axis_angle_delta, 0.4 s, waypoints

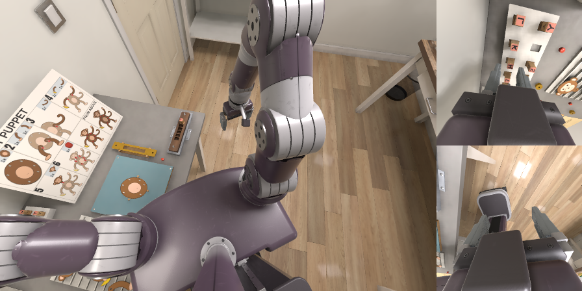R 332 -246 125, 0 0 -100, 0 -100 0, 94. L 258 649 78, 0 0 -100, -48 -88 1, 36. Base. Camera -3 -22 760, 38 -17 -91, -40 -92 0

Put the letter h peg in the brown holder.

right position: 0.0 0.0 0.0
left position: -0.1 -0.2 -2.6; rotation: 0.27 -0.96 0.00 0.6
base: 0.0 0.0 0.0
